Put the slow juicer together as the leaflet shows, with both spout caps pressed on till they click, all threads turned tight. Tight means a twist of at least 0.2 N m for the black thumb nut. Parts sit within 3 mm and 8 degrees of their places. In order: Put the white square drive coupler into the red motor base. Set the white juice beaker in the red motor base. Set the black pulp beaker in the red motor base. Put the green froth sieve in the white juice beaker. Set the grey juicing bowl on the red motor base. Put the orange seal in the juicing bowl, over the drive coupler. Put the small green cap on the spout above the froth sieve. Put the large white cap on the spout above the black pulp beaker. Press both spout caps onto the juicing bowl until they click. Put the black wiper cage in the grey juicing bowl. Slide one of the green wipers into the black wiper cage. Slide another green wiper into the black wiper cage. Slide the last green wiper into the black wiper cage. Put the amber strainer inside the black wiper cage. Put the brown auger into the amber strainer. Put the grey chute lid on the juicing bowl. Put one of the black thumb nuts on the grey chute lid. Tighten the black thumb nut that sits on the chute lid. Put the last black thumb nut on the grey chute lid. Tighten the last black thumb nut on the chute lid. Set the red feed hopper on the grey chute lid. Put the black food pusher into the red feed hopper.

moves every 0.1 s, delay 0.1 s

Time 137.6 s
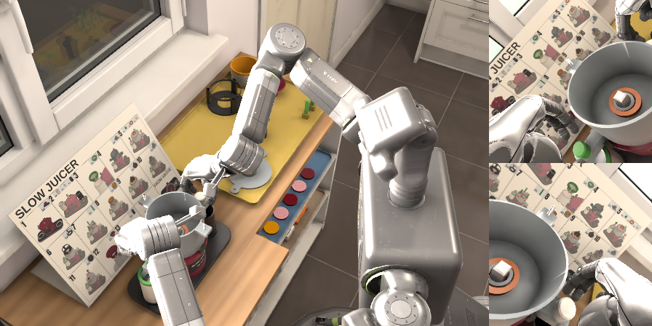C548 R475751451499600501414498550039t515520624i524574626m506574625r490541562l479539557e524687510 L449748407500600500561500421032t515477624i524429625m506430625r490459562l478461557e493726320

R501491500r500500502 Lr500500502
Rr500500502 Lr500500502
Rl501500501 Lr500500502l500500501
hold
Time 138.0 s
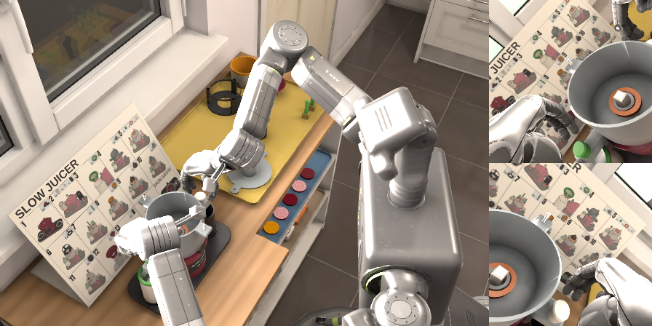C548 R475748451499600501414498550039t515519624i524574626m506574625r490541564l478539559e525685510 L449748407500600500561500421032t515477624i524430625m506430625r490459564l479461559e493726320

Rr500499501 Lr500501501
Lr500501501
Rr500499501
R501499499
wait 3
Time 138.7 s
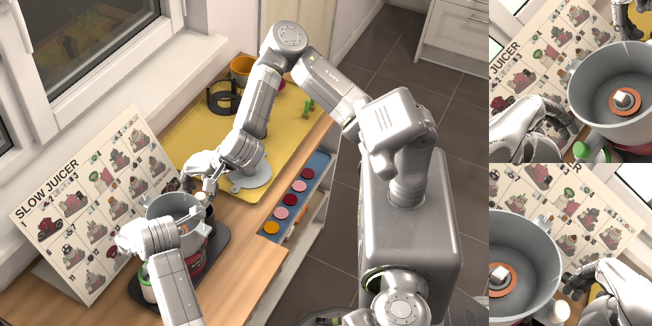C548 R475748450499600501414498550039t515519624i524574626m506574625r490540566l479539559e525685510 L449748407500600500561500421032t515477624i524430625m506430625r490460566l478461559e493726320

Rt500499500i499502500
Rt500493501i498510501m499490495
Rt500482501i496518501m499478479
Rt500474499i495525499m500473461
Rt500478498i494521497m500482458
Rt500485498i495513497
